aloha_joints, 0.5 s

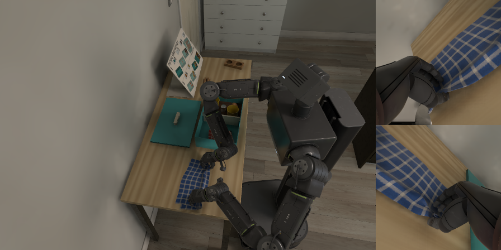R joints 94 9 -133 118 44 -81 145, 416 -47 19, 2 -1 -100, 94 -34 2, 22, tips 13 21 104, 17 57 105, 3 55 105, -11 54 102, -24 57 92. L joints 39 47 -65 115 27 -62 48, 480 130 20, 2 -1 -100, -94 34 -2, 22, tips 13 -21 104, 18 -57 105, 4 -55 105, -11 -57 102, -24 -58 92. Torso joints 722. Base. Camera 470 645 1229, 2 -63 -77, -100 6 -7
[0.678, 0.824, -1.131, 2.014, 0.467, -1.080, 0.830, 0.27, 0.013, -0.021, 0.104, 0.018, -0.057, 0.105, 0.004, -0.055, 0.105, -0.011, -0.057, 0.102, -0.024, -0.058, 0.092, 1.642, 0.163, -2.319, 2.054, 0.769, -1.409, 2.528, 0.27, 0.013, 0.021, 0.104, 0.017, 0.057, 0.105, 0.003, 0.055, 0.105, -0.011, 0.054, 0.102, -0.024, 0.057, 0.092, 0.722, 0.000, 0.000, 0.000]

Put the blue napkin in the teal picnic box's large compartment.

[0.649, 0.872, -1.127, 2.086, 0.452, -1.091, 0.856, 0.31, 0.013, -0.020, 0.104, 0.018, -0.058, 0.106, 0.004, -0.058, 0.105, -0.011, -0.058, 0.102, -0.023, -0.060, 0.092, 1.682, 0.095, -2.350, 2.096, 0.810, -1.410, 2.615, 0.32, 0.013, 0.020, 0.105, 0.017, 0.058, 0.105, 0.004, 0.058, 0.105, -0.010, 0.059, 0.102, -0.023, 0.060, 0.091, 0.721, 0.000, 0.000, 0.000]
